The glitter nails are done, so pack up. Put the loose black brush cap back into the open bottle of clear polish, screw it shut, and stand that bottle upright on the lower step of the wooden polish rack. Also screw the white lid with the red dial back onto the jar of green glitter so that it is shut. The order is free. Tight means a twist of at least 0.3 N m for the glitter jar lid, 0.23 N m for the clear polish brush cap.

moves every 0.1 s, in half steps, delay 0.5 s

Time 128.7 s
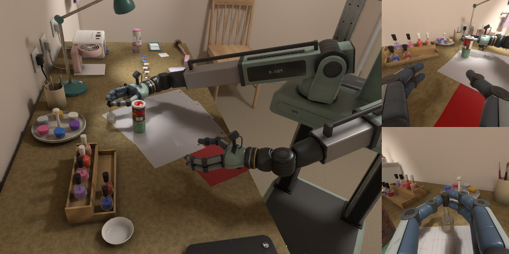C536 R441643480428504430430502572009t500487645i512514647m488513646e507632516 L517640416409523536537500593080t500549645i512452647m488452647e595619402

R500512498
R500514498
R500518498
R500498498
hold
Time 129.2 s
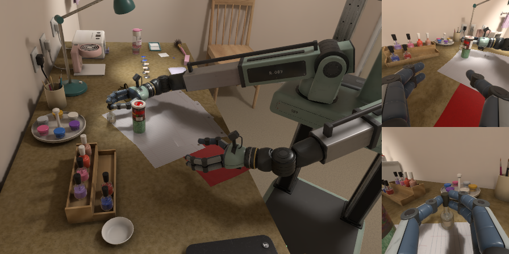C536 R441646480428504430430502572009t500487645i512514647m488513646e507634516 L517640416409523536537500593080t500549645i512452647m488452647e595619402

hold
hold
hold
hold
hold
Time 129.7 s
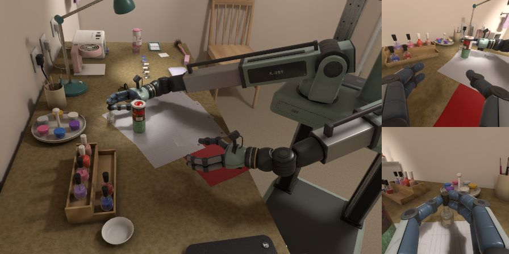C536 R441647480428503430430502572008t500487645i512513647m488512646e507636516 L517640416409522536537500593080t500549645i512452647m488452647e595619402

hold
hold
hold
hold
hold
